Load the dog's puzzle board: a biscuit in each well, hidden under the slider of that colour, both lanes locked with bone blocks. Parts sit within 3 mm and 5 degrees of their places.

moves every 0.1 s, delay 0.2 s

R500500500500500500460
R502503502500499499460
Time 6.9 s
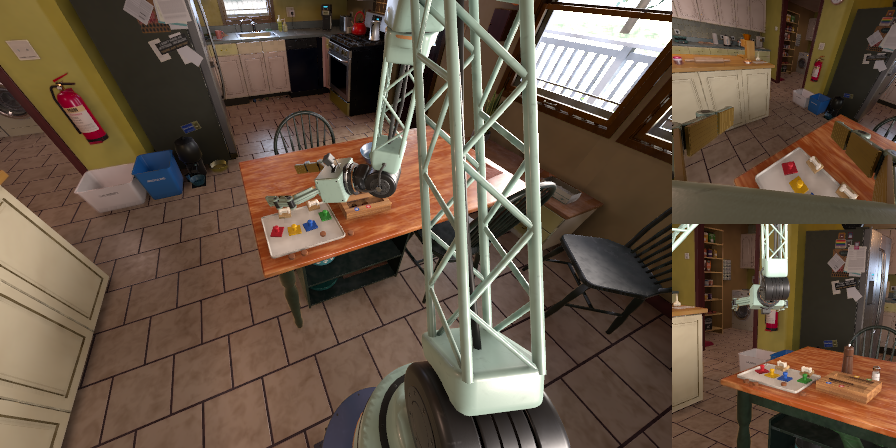C546 R454624413412532534536501593176e530481364

R505509504499498498460
R508515506498495496500
R510519508497490492460
R512521509497487488460
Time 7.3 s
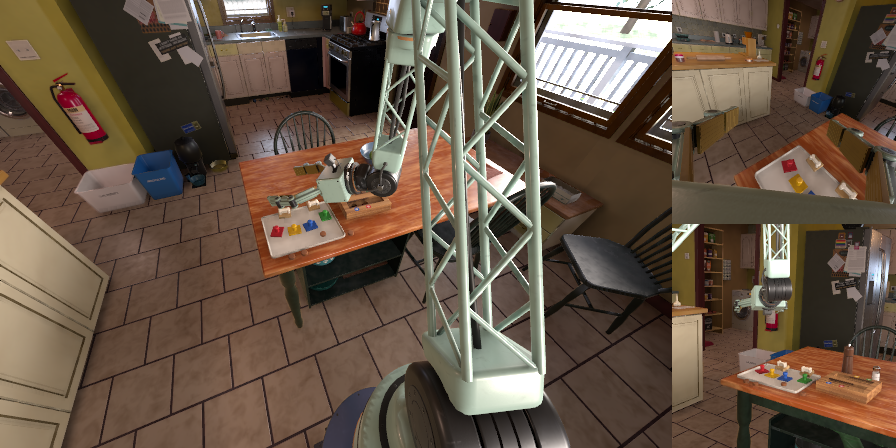C546 R455626414411533532535501594156e531482365

R514522509497486486460
R513521508498486485460
R512521509499486485460
R512521509500486485460
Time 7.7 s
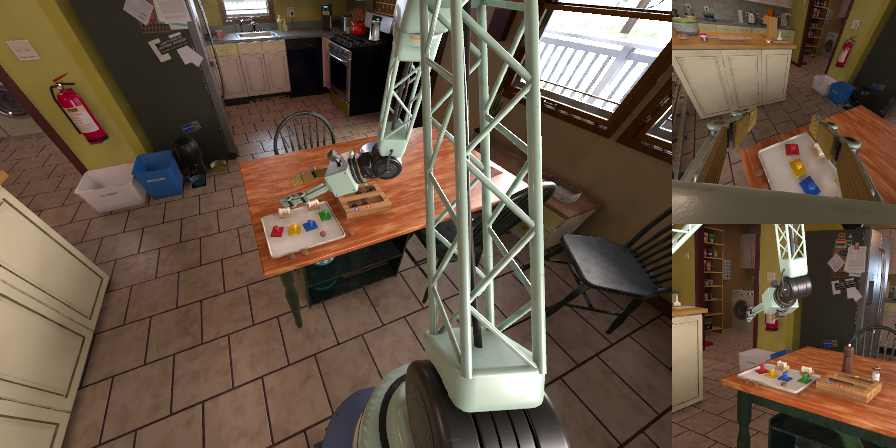C546 R459634416412545517519501598106e535483367

R512521509500486485461
R512520508501486485500
R511520509502487485500
R511521508502487486500
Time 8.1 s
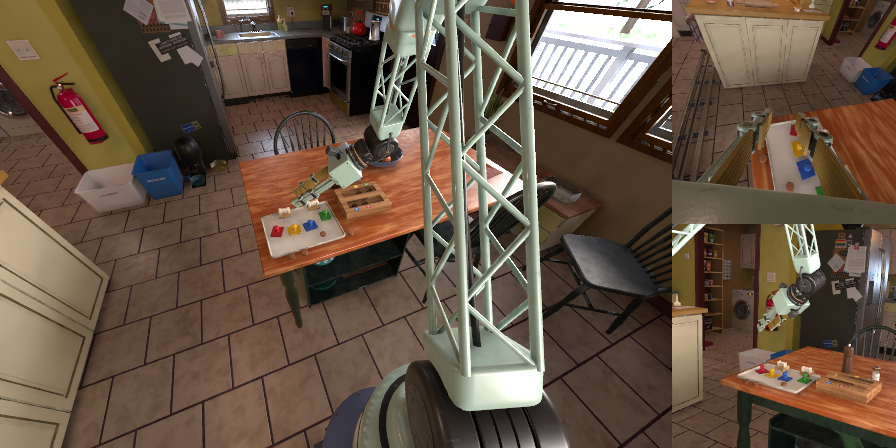C546 R465644421423564496495501600041e534485369

R512521508503486486500
R512521508504486486500
R510521508505486486500
R510522507505486486500
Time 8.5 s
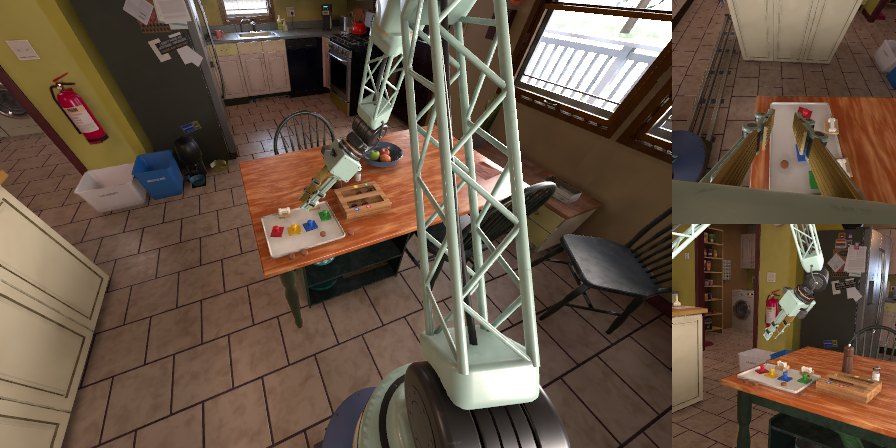C546 R470652424438577484475500597038e529489372

R510522507506486486500
R510522506507486487500
R509522506507486487500
R508523506507486487500
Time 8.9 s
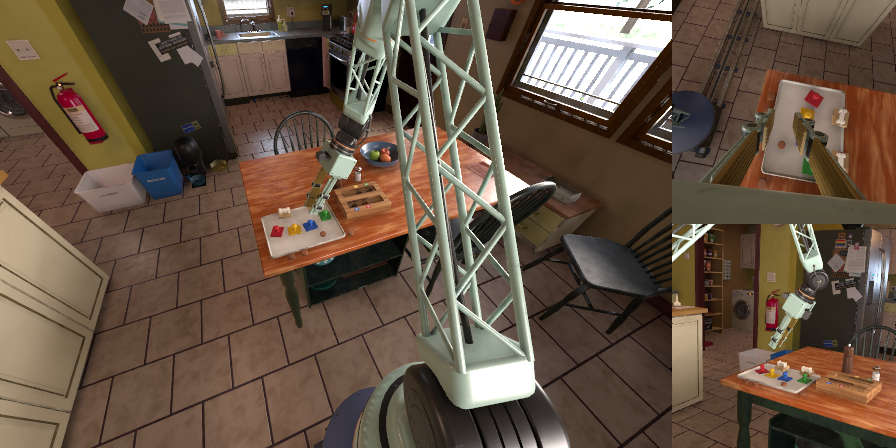C546 R475661428457588479456500590038e523492375

R508523505508486488500
R508523504509485488500
R507524504510485489500
R505524504511486489500
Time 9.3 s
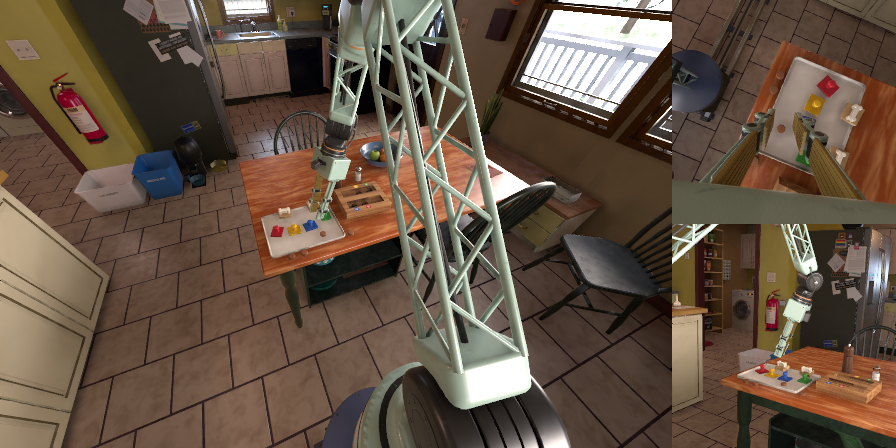C546 R478669430473594480441500581038e515496377

R506524502511486489500
R505525501511486490500
R504527501510487491500
R502524500508490494500
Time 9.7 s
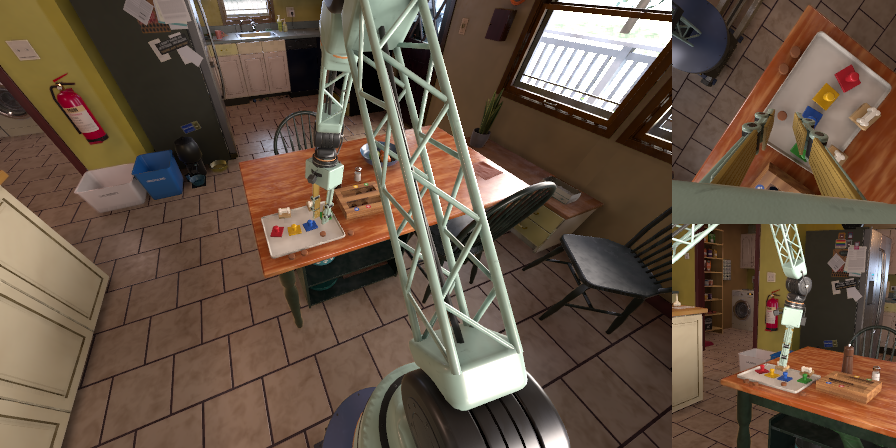C546 R482680433492599491424499565038e507498377

R501518498505495496500
R501512497502498498500
R500507498
R500504499
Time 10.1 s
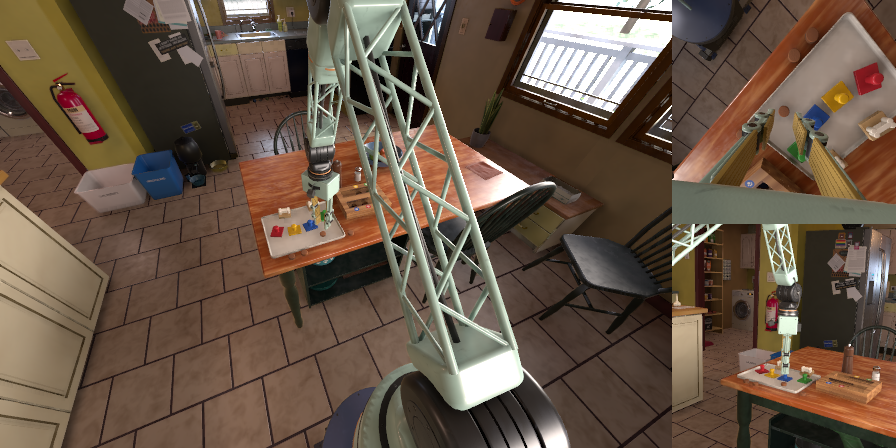C546 R483689434499600500417500556038e501502378

hold
hold
hold
hold
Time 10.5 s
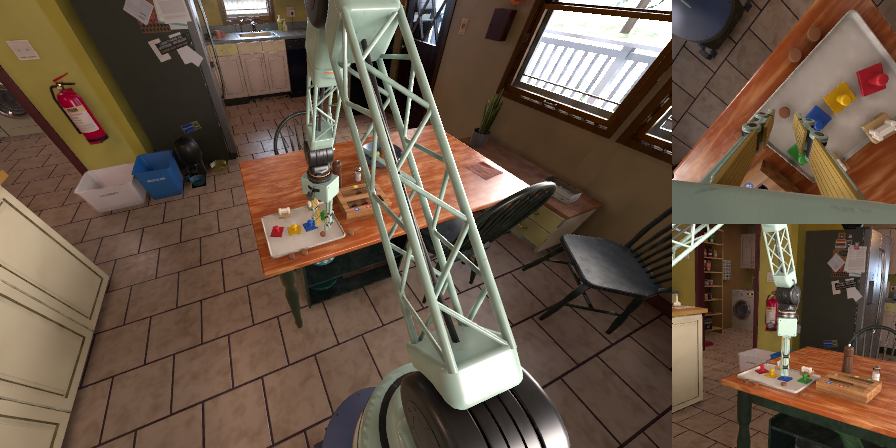C546 R483691433500600500417500555038e500503379

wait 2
R500507500
R500515501
R500523501
R500525500
R500521500
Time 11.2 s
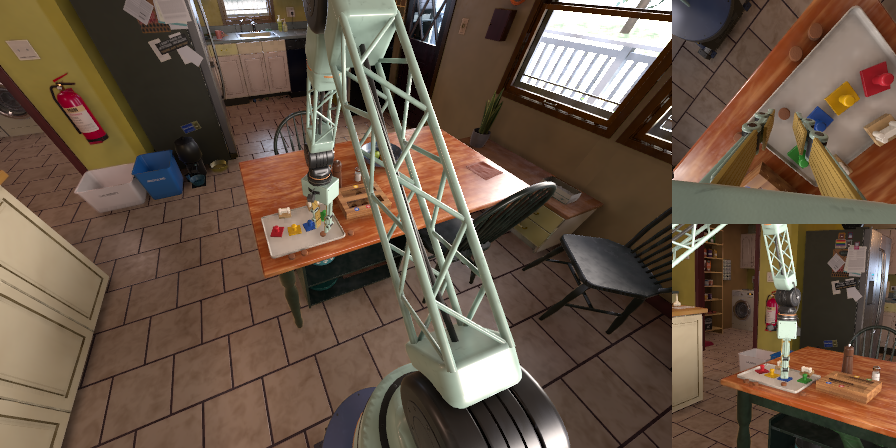C546 R483695434500600500417500555038e500505380

R499514501
R500506500
hold
hold
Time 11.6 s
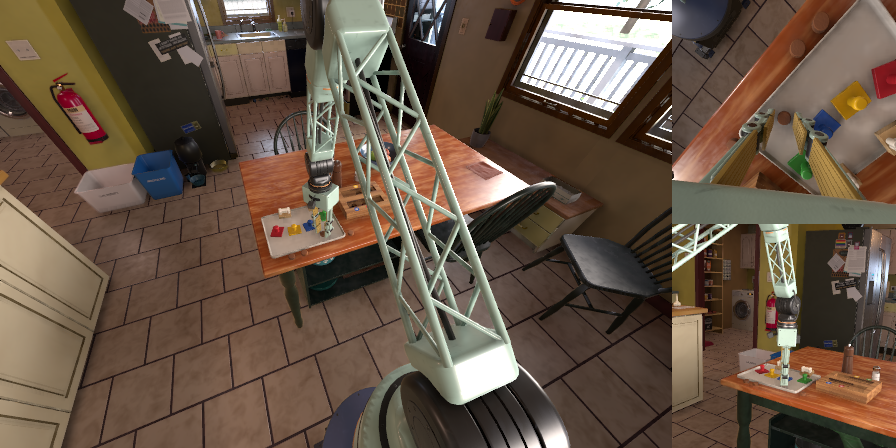C546 R482702434500600500417500555038e498511385

hold
R500500500500500500486
hold
hold
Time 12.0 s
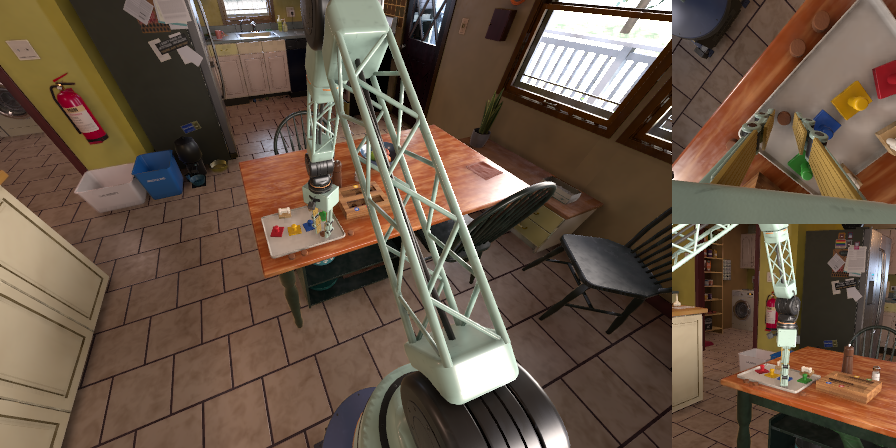C546 R483702434500600500417500555038e498512385

hold
hold
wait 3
R500494500
R500486500
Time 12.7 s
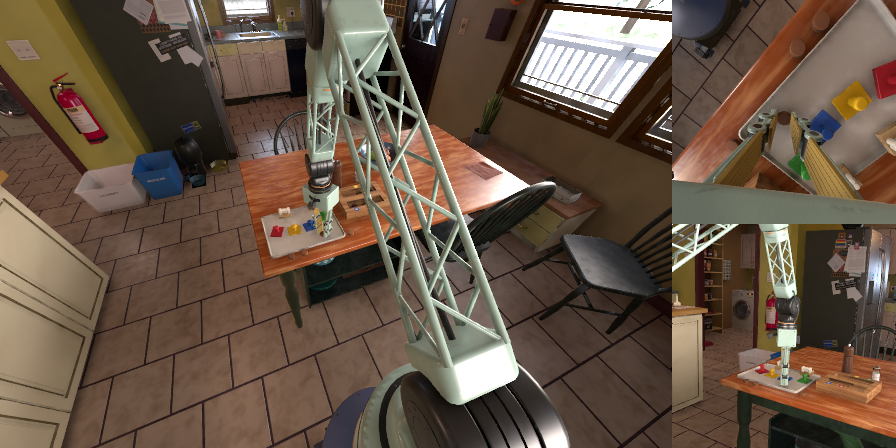C546 R483702434500600500417500555025e498512385

R501476502500498500500
R504472504500496500500
R509472510500492500500
R513475515499488500500
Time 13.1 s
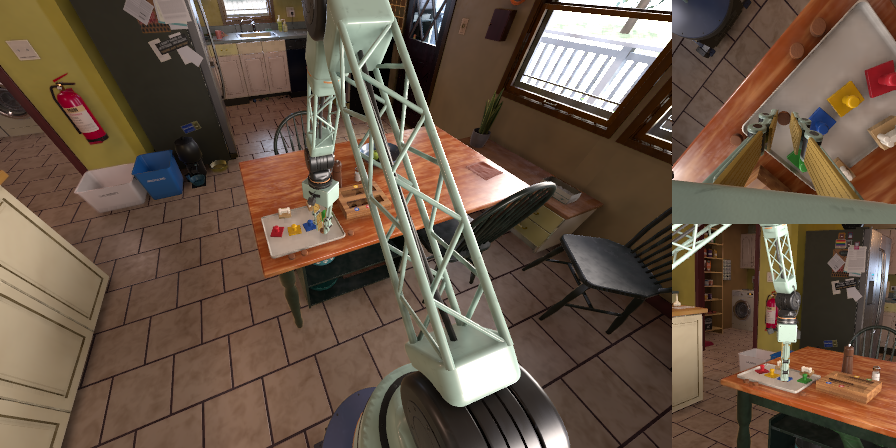C546 R483696434500600500416500554025e499508382

R518482521499484500500
R522487525499483500500
R525494528500482500500
R526498530500481500500
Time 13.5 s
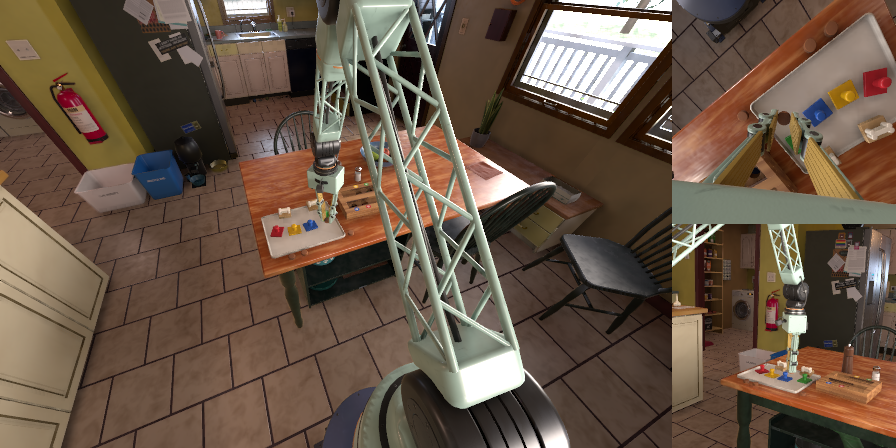C546 R489686441500600500407500537025e505502380

R527500530501481500500
R527500531501481499500
R526500531501481499500
R526501531501480499500
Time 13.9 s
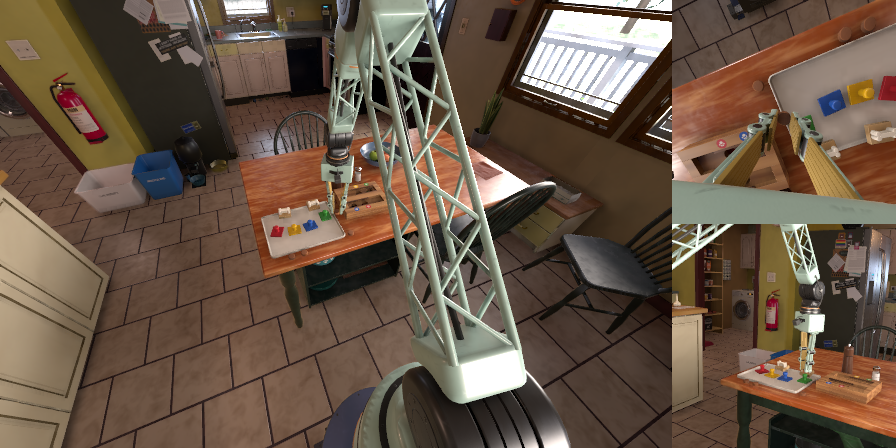C546 R500685453499600499401499511025e513505384

R527501530501481500500
R527503530501482500500
R525506528501484500500
R522509526502488499500
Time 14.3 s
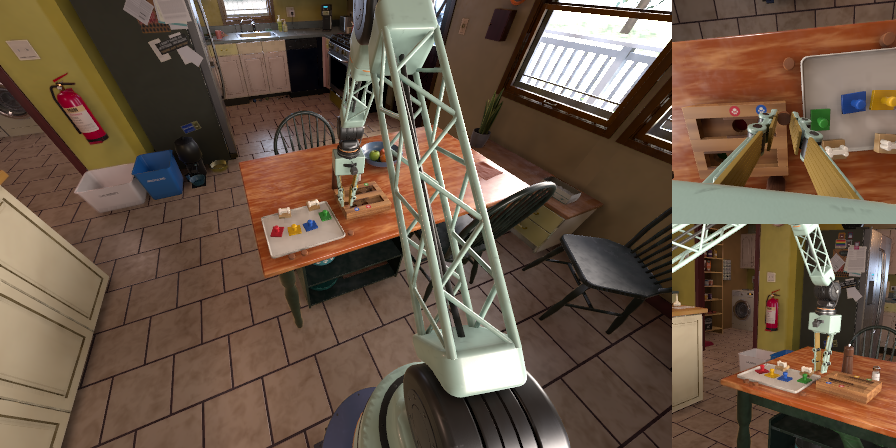C546 R511685465499600498401499483025e521511389

R515511517502494499500
R508511509502498499500
R503506503
R500503501
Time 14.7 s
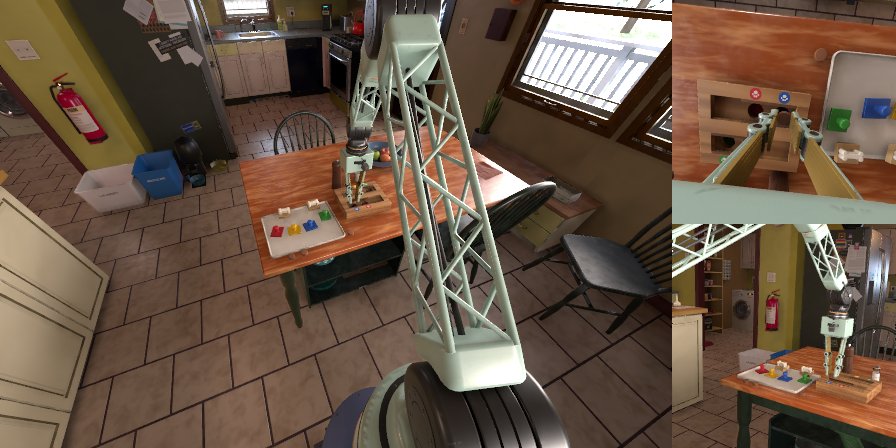C546 R519689474500600498405499469025e527518395

hold
hold
hold
hold
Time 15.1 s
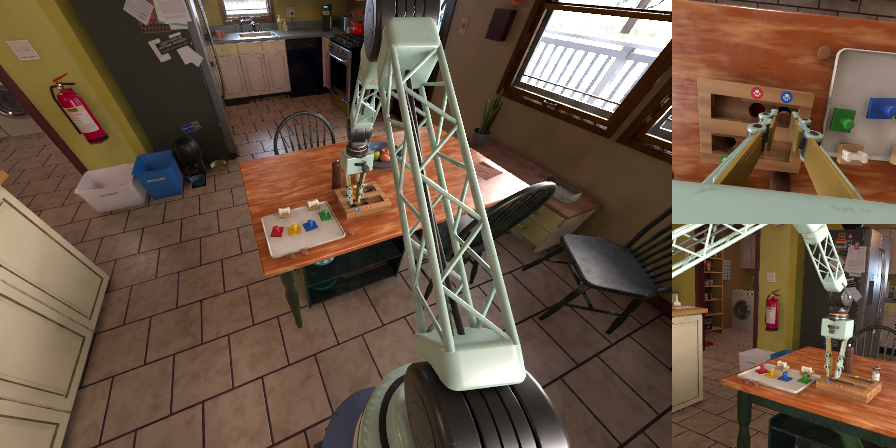C546 R519690475500600500405500469025e527519395

hold
R500505500
R500510500
R500514500
R500514500
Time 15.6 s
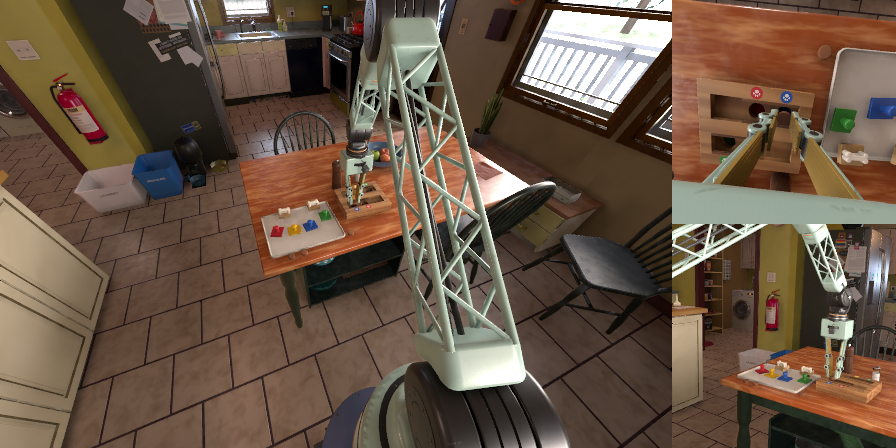C546 R519691475500600500405500469025e526519396

R500512500
R500509500
R500504500
hold
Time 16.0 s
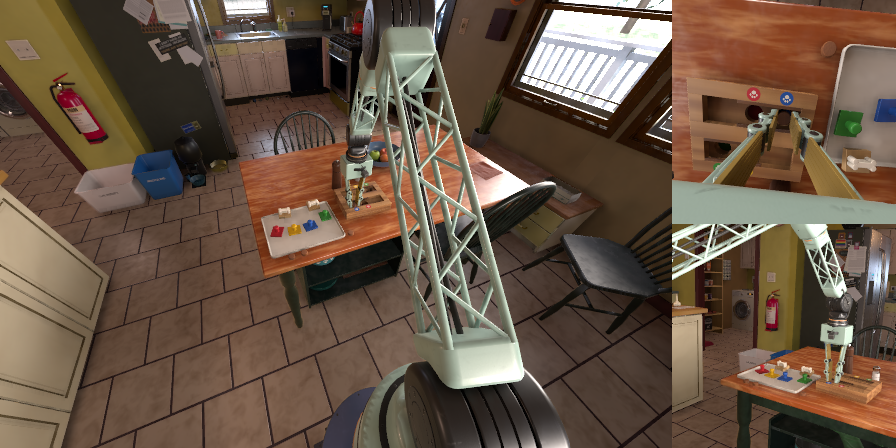C546 R519696475500600500405500469025e526523397

hold
hold
R500500500500500500504
hold
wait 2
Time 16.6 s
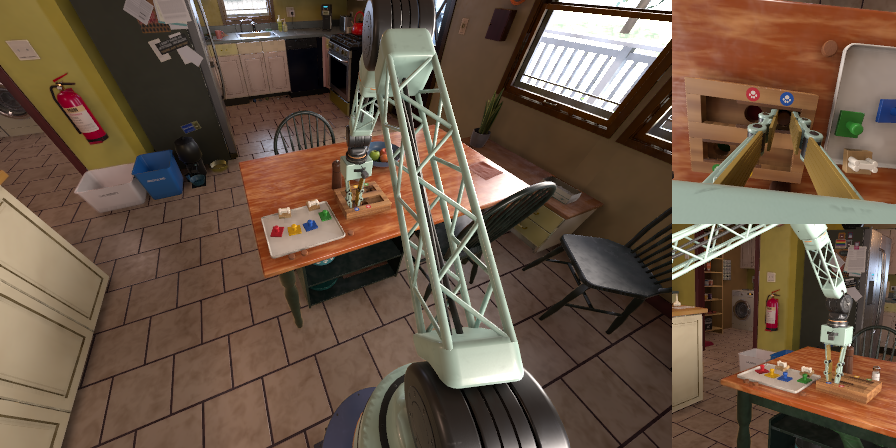C546 R519697475500600500405500469025e526524398

hold
hold
R500494500
R499487499
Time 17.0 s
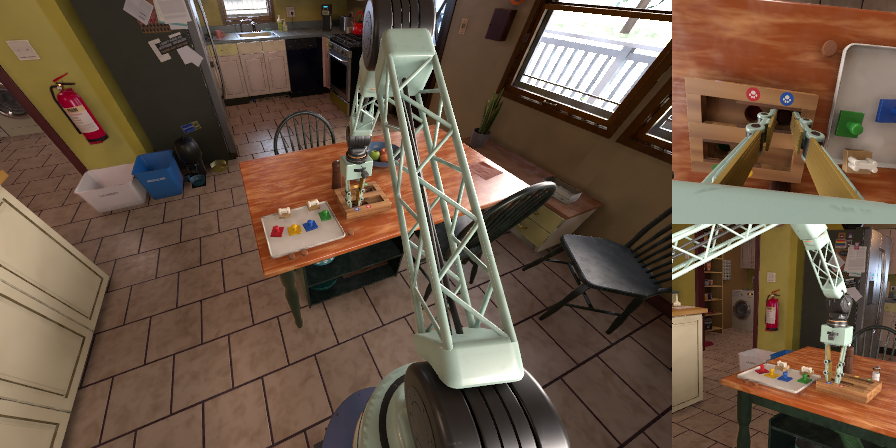C546 R519697475500600500405500469030e526524398

R494481492
R487482483
R476487471
R468492461499499500500
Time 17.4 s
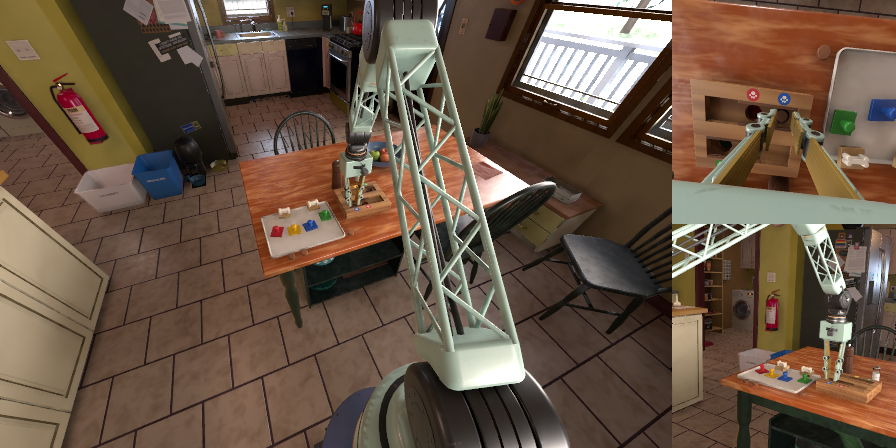C546 R518692473500600500405500469030e526520396

R463497455
R462498453499499500500
R462500454499499500500
R462500454
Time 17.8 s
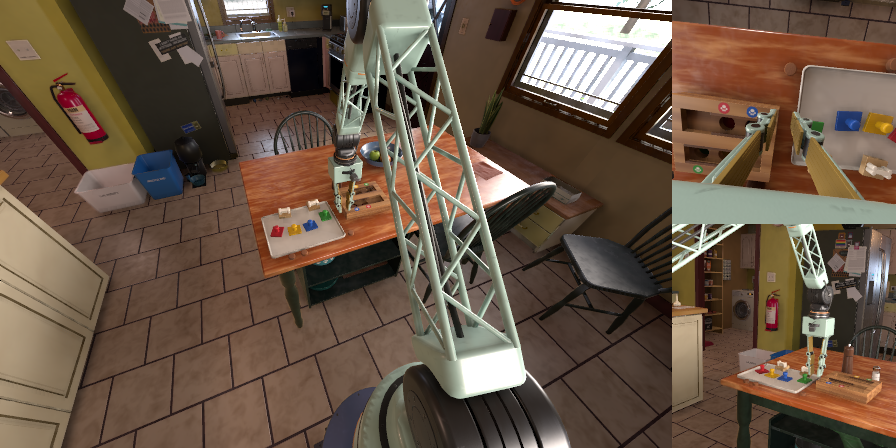C546 R504689457500600501405501468030e518510389

R462500454498498501500
R462500454
R463500454
R462500453498499501500
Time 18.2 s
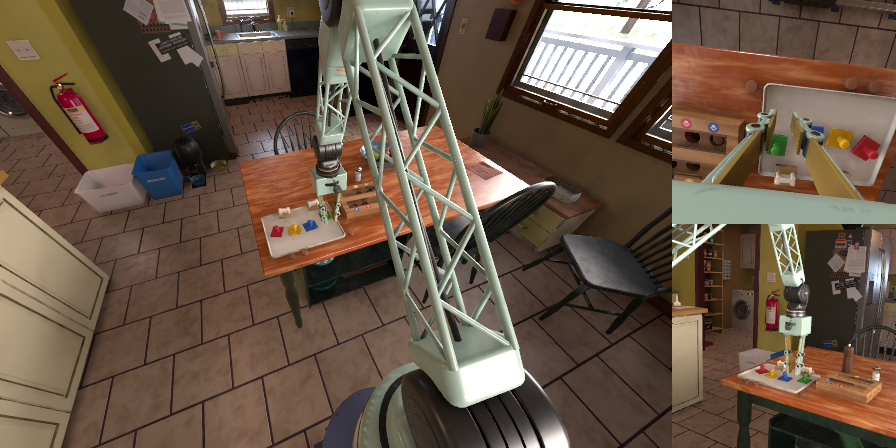C546 R489689438500600501406501466030e506503381

R462501454
R463503455498499500500
R468509461
R474514469498499501500
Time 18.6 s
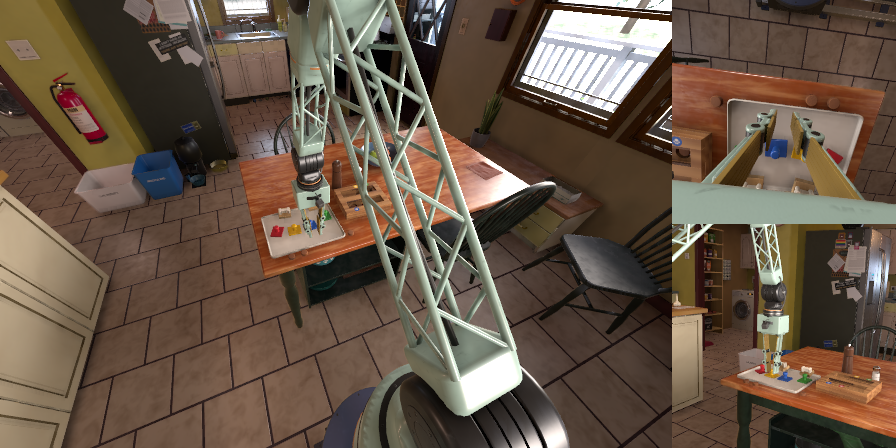C546 R473689419500600501406501465030e494498372

R485516481
R493513491
R498508498499500501500
hold
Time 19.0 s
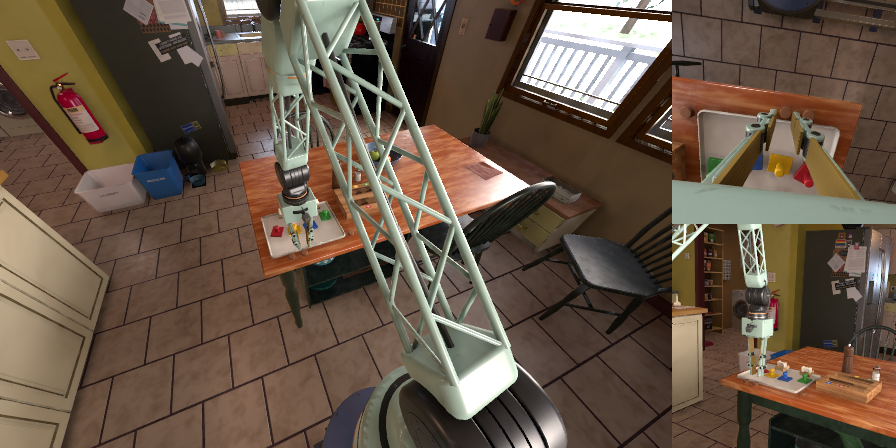C546 R464694408501600501407501464030e483499369

hold
hold
hold
hold
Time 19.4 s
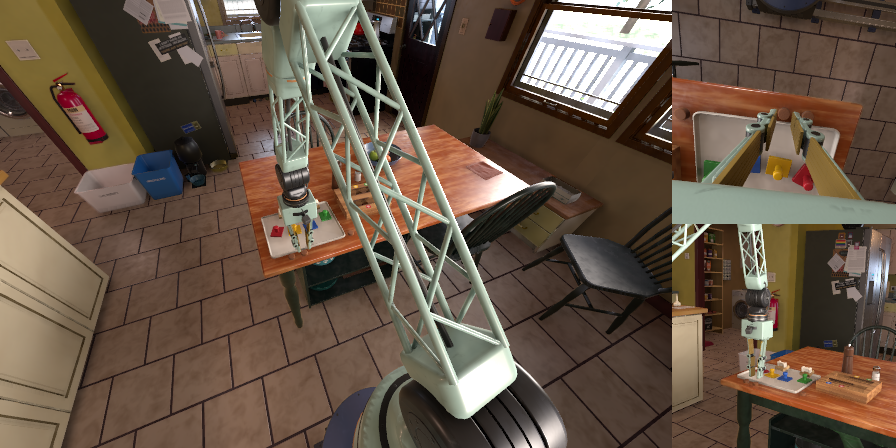C546 R463696408500600500407500464030e482501370

hold
R500505499500500500508
R500511499
R500516500
R500517500
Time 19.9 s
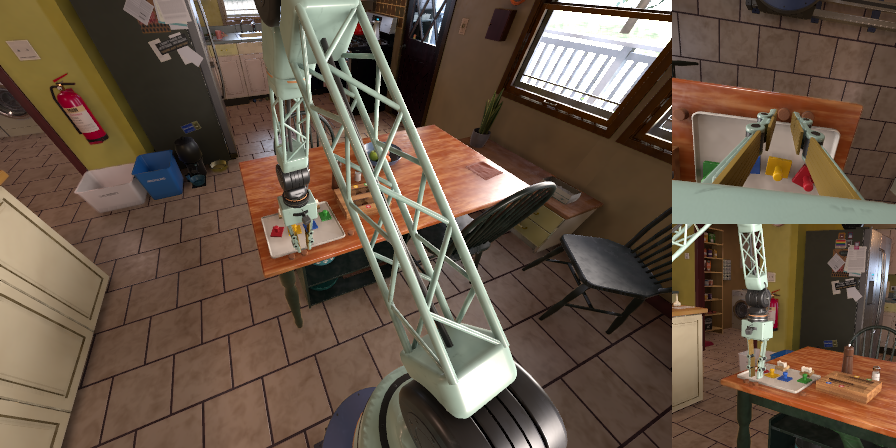C546 R463697408500600500407500464030e482501370

R500513500
R500510500
hold
hold
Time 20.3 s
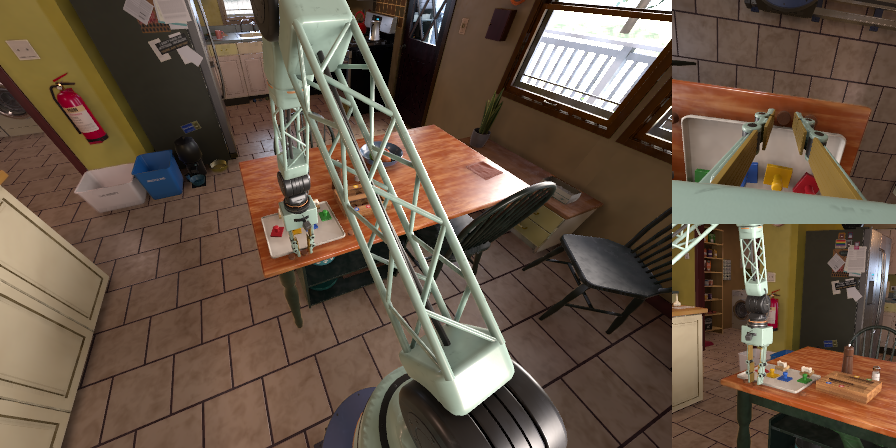C546 R464703407500600500407500464038e481506373

hold
hold
hold
R500500500500500500486
hold
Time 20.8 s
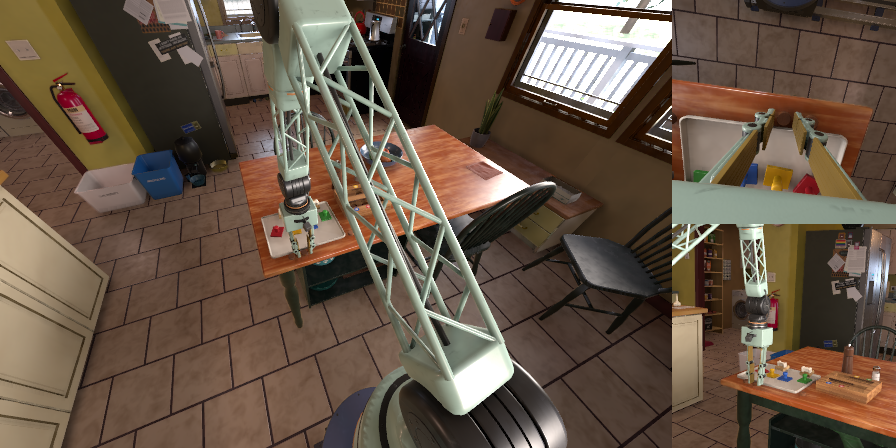C546 R464704408500600500407500464038e480507374

hold
hold
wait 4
R500493500
R500485500
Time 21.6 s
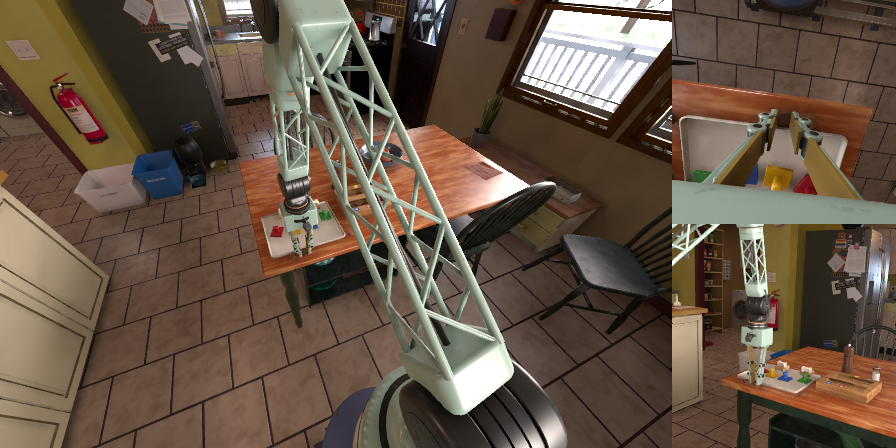C546 R464704408500600500407500464025e480507374

R502473502
R506467506
R512466513
R518472518
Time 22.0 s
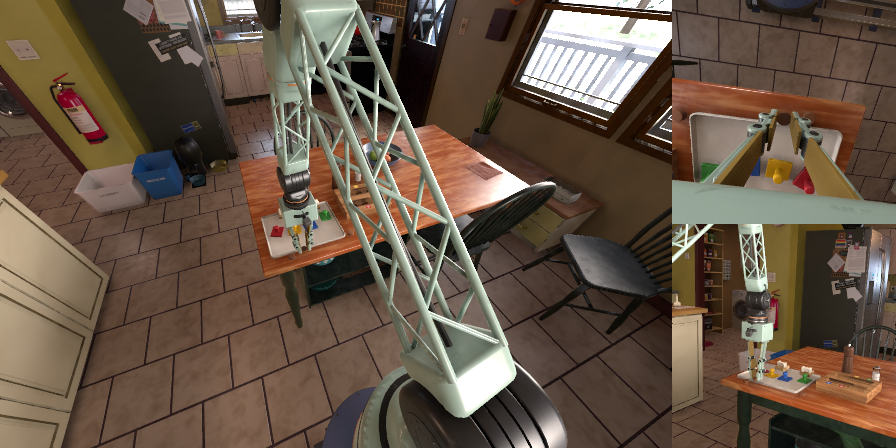C546 R464696408500600500407500464025e482503371

R525482526
R531489533500501500500
R537496538
R539499541500501499500
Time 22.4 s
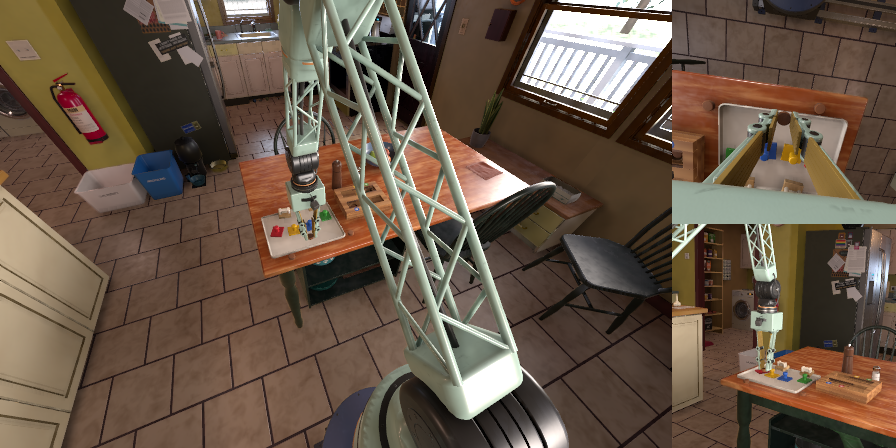C546 R472685417500600500407500464025e491495369

R540500543500501499500
R541501543
R542501542501501499500
R541501542
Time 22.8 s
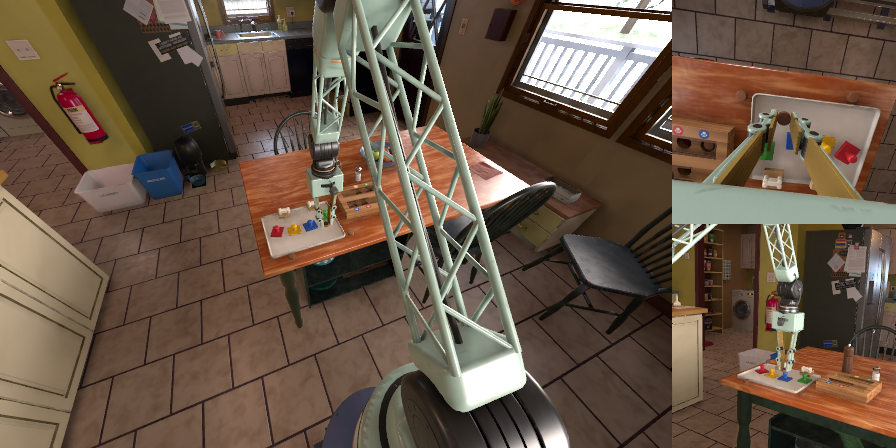C546 R488685433499600498406499466025e504498376

R540500543502502499500
R540501543
R541500543
R541501543502501499500
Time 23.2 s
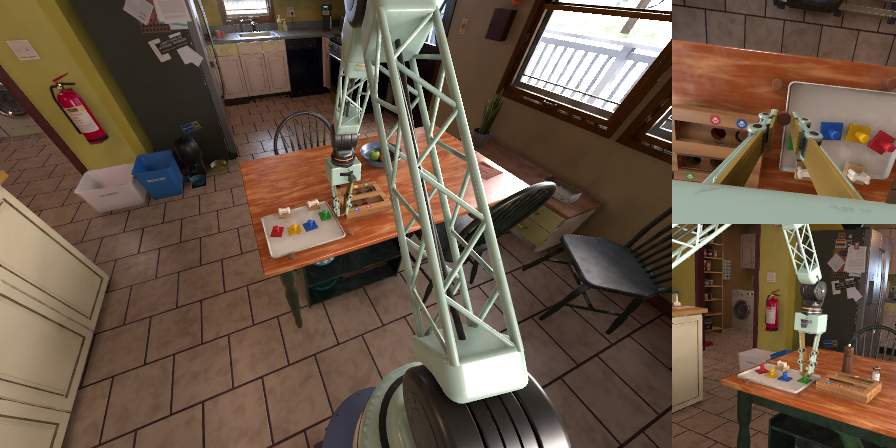C546 R506685451499600498405499467025e516504383

R541502542
R540502542502501499500
R536506538
R529509532
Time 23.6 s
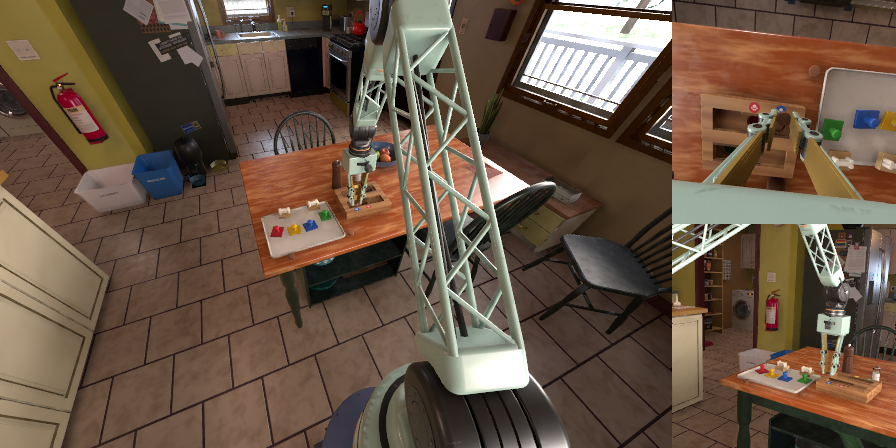C546 R520685466499600498405499468025e528511390

R518512520
R510512510
R503508503
hold
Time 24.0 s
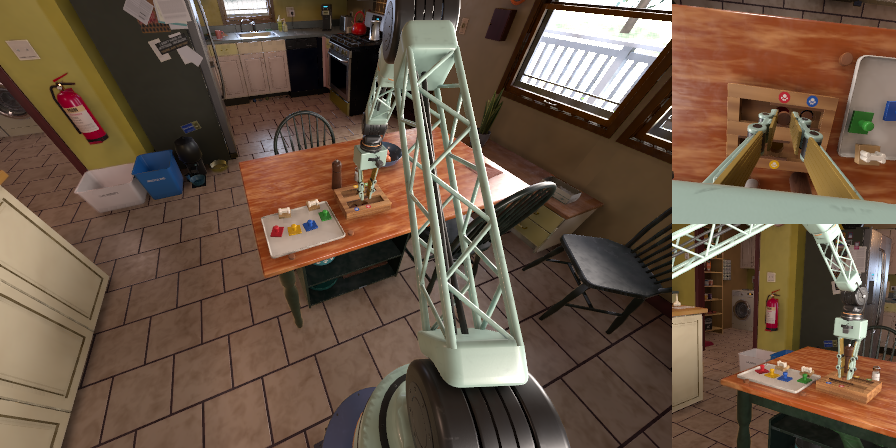C546 R533689479499600498405498469025e536520397

hold
hold
hold
hold
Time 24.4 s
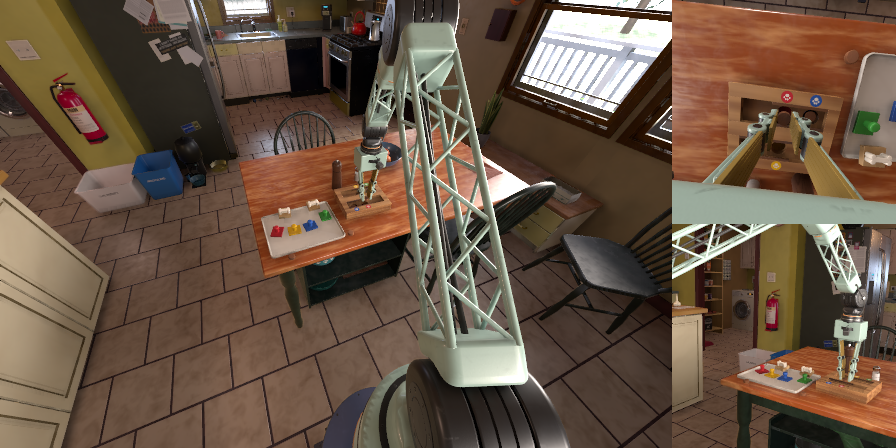C546 R534690480500600500405500469025e536521397

hold
R500506500
R500511499
R500516500
R500515500
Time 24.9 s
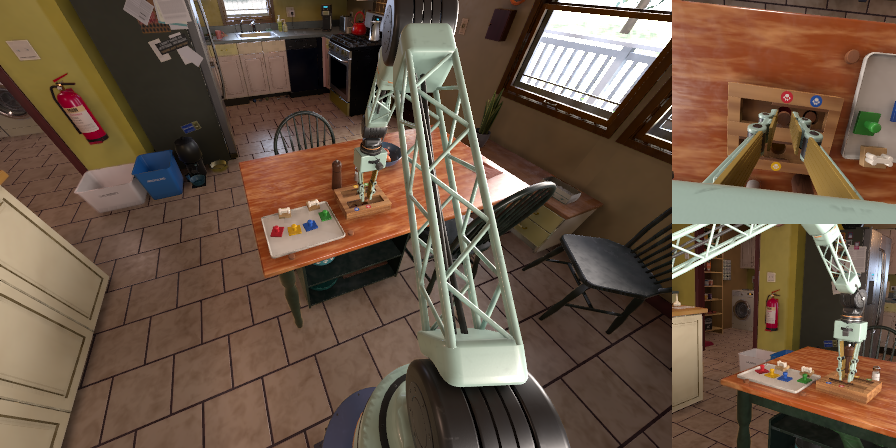C546 R534690480500600500405500469025e536521397

R500513500
R500509500
R500504500
hold
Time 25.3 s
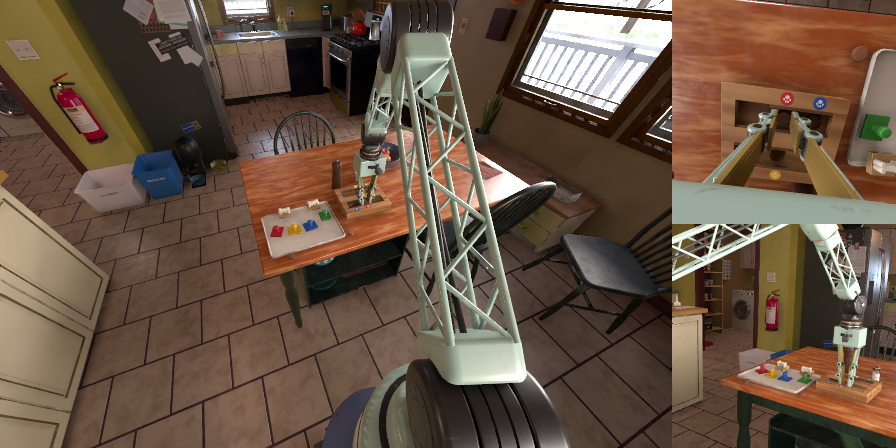C546 R534697480500600500405500469025e536525400

hold
hold
R500500500500500500504
hold
hold
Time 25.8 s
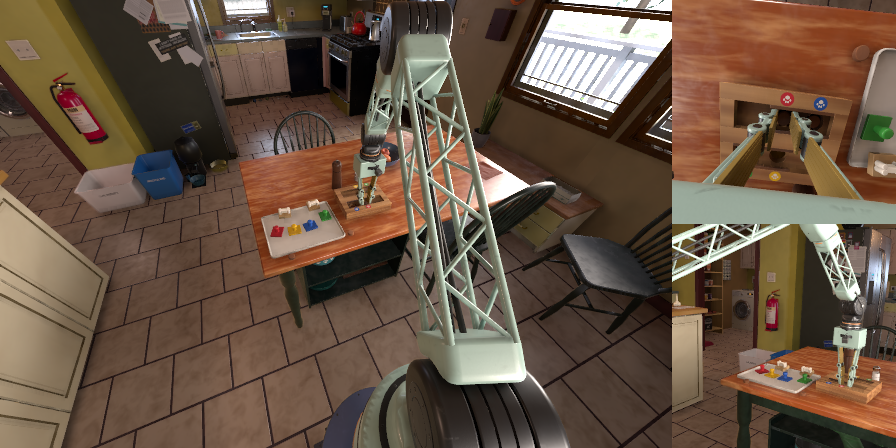C546 R534698480500600500405500469025e536526400

hold
hold
hold
R500494500
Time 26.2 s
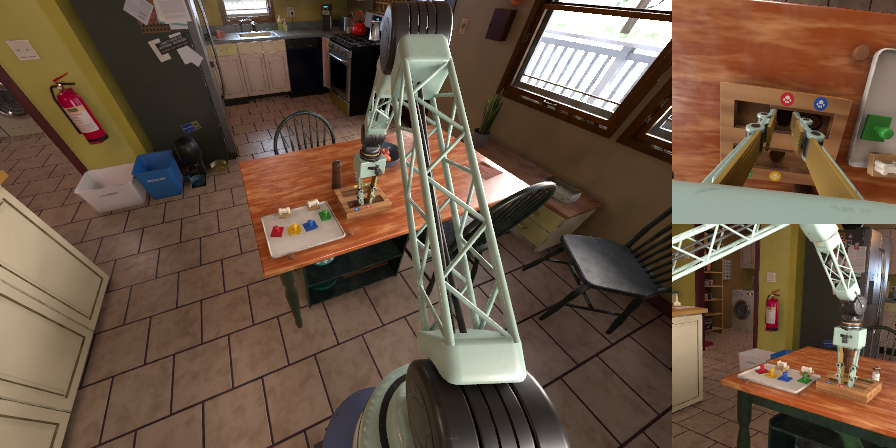C546 R534698480500600500405500469030e536526400

R499488499
R494482495
R488481489
R477485478
R468490469
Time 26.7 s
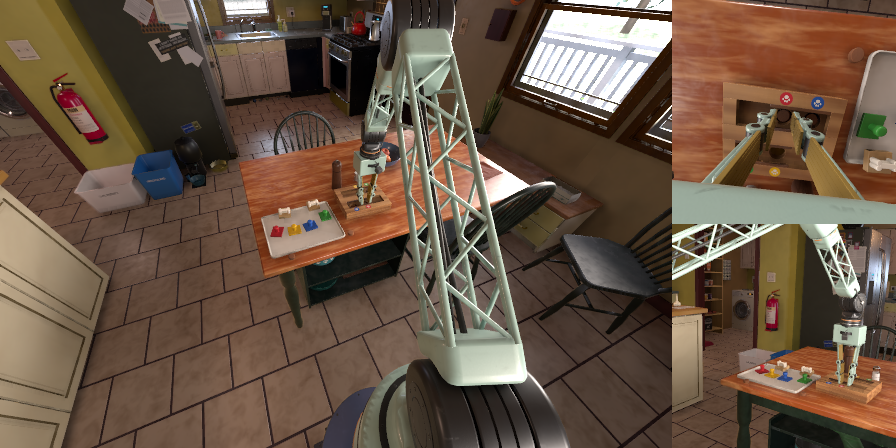C546 R533695479500600500405500469030e535523398

R461496464
R460498463499499500500
R460500462
R460500462
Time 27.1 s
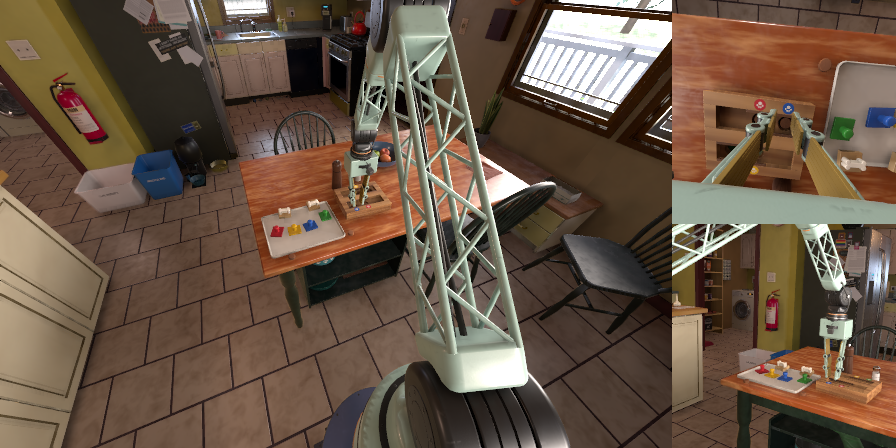C546 R521689468500600501405501469030e528513392

R460500462
R460500463498499501500
R460499463
R460500462
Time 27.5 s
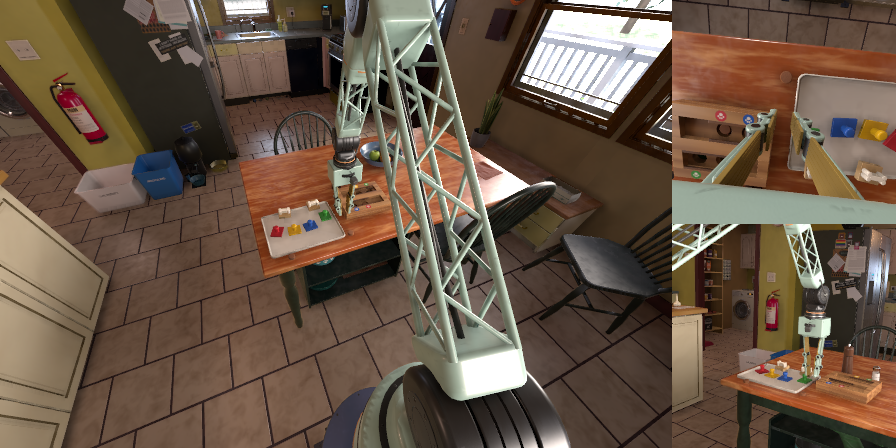C546 R504689452501600501405501468030e516507386

R460500462499499500500
R460500463
R460500463
R460501462498499501500
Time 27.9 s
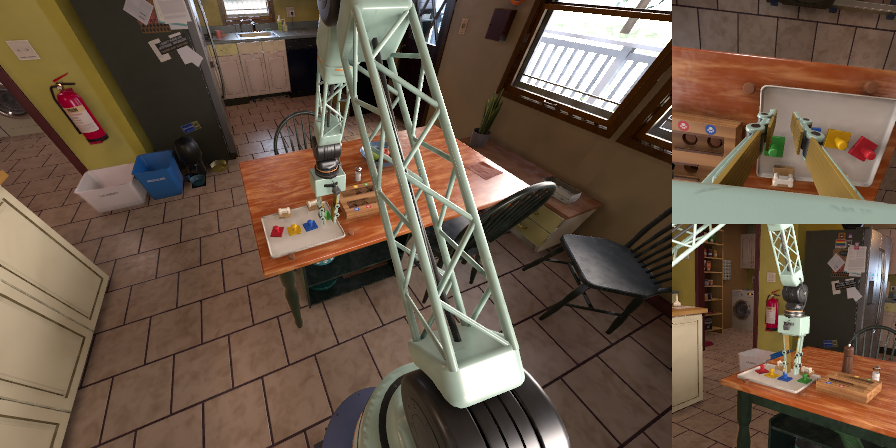C546 R487689437501600501406501467030e503502379

R460500462
R460500463
R460501462
R461504464499499501500
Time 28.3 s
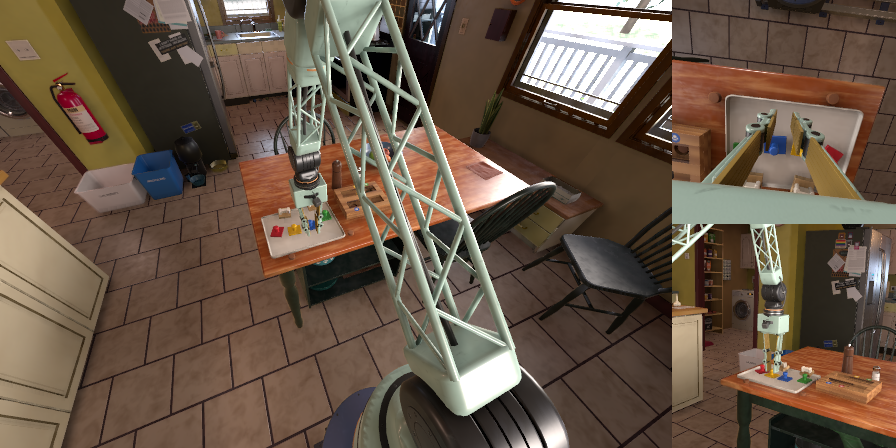C546 R471689421501600501406501466030e491499372

R467510468
R474514476
R485515486
R493512494
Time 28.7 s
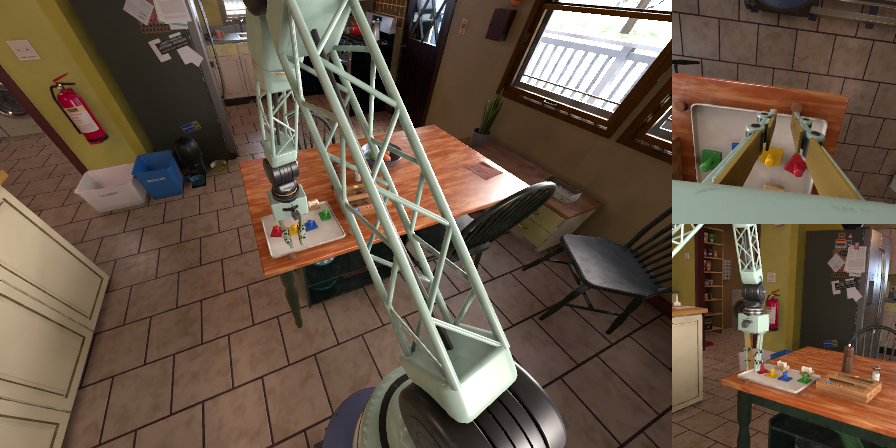C546 R455691407501600502406502465030e478498365

R498507499
hold
hold
hold
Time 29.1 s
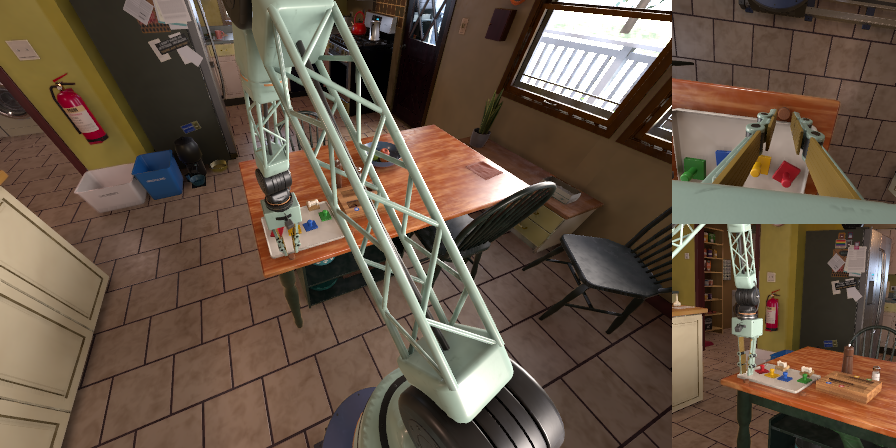C546 R451696403501600501406501465030e473501365

hold
hold
hold
R501505499500500500508
